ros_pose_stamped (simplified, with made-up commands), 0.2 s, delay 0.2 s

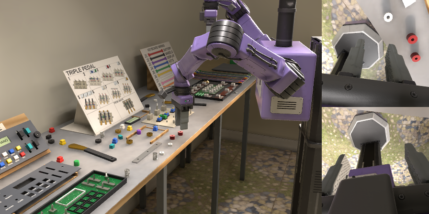R 333 -131 386, 0 0 -100, 0 -100 0, 94. L 419 135 92, 0 0 -100, 50 -87 0, 36. Base. Camera 266 1531 597, 16 -94 -30, -99 -16 0
right_pose: {position: {x: 0.3329, y: -0.1310, z: 0.3859}, orientation: {x: -1.000, y: 0.000, z: 0.000, w: 0.000}}
right_gripper: {position: 0.0940}
left_pose: {position: {x: 0.4195, y: 0.1354, z: 0.0920}, orientation: {x: 0.966, y: 0.257, z: 0.002, w: 0.001}}
left_gripper: {position: 0.0365}
base: {forward: 0.0000, left: 0.0000, turn_left: 0.000}

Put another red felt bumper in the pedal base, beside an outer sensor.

right_pose: {position: {x: 0.3333, y: -0.1320, z: 0.3858}, orientation: {x: -1.000, y: 0.000, z: 0.000, w: 0.001}}
left_pose: {position: {x: 0.4208, y: 0.1347, z: 0.0919}, orientation: {x: 0.966, y: 0.257, z: 0.002, w: 0.000}}
base: {forward: 0.0000, left: 0.0000, turn_left: -0.201}
